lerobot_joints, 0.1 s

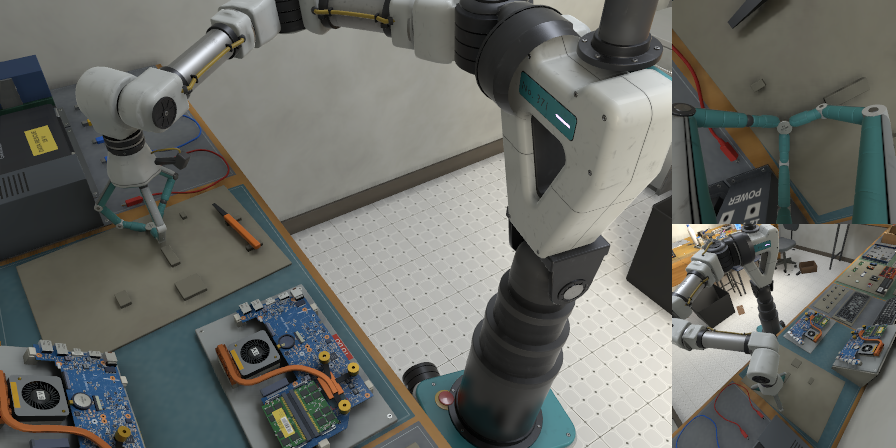R joints 88 55 -90 103 83 -84 -1, 610 -312 -15, 0 0 -100, 66 75 0, 16, tips 0 -13 167, 13 7 167, -13 8 167. Torso joints 268. Base. Camera 492 487 694, -20 -71 -68, -96 28 0
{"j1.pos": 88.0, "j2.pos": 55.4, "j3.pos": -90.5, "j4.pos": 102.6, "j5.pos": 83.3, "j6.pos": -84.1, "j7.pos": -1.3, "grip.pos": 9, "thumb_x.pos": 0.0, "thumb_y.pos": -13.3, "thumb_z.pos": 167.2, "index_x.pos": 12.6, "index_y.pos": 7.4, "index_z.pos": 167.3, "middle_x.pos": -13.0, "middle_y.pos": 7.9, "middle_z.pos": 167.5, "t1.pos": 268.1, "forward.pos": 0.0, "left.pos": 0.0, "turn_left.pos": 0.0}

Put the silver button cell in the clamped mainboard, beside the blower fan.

{"j1.pos": 88.3, "j2.pos": 55.5, "j3.pos": -90.3, "j4.pos": 102.7, "j5.pos": 83.6, "j6.pos": -84.5, "j7.pos": -1.4, "grip.pos": 0, "thumb_x.pos": 0.0, "thumb_y.pos": -11.3, "thumb_z.pos": 166.0, "index_x.pos": 8.0, "index_y.pos": 4.7, "index_z.pos": 164.8, "middle_x.pos": -8.3, "middle_y.pos": 5.0, "middle_z.pos": 164.9, "t1.pos": 268.1, "forward.pos": 0.1, "left.pos": 0.1, "turn_left.pos": 0.0}
